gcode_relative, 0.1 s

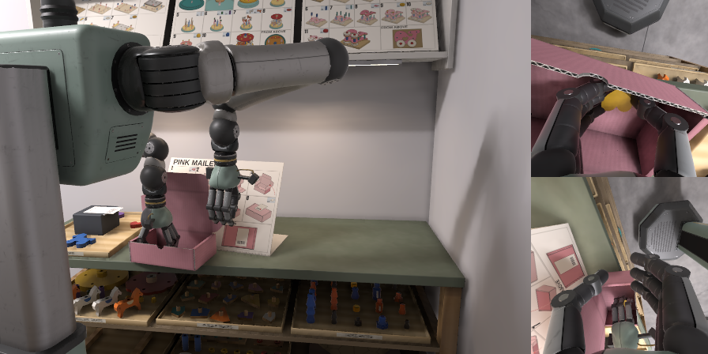R 399 -161 165, 7 3 -100, -100 2 -7, 30, tips 0 -25 145, 23 23 147, 0 23 147, -23 23 147. L 404 78 23, -1 0 -100, -30 96 0, 32, tips 0 23 144, 23 -9 142, 0 -27 147, -23 -26 147. Base. Camera -587 -683 508, 90 37 -21, 38 -93 -2

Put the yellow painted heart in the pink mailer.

T1 G91 G1 X0.0 Y0.0 Z0.0 A0.0 B0.0 C0.0 S29.9
T2 G91 G1 X0.0 Y0.0 Z0.0 A0.0 B0.0 C0.0 S17.9
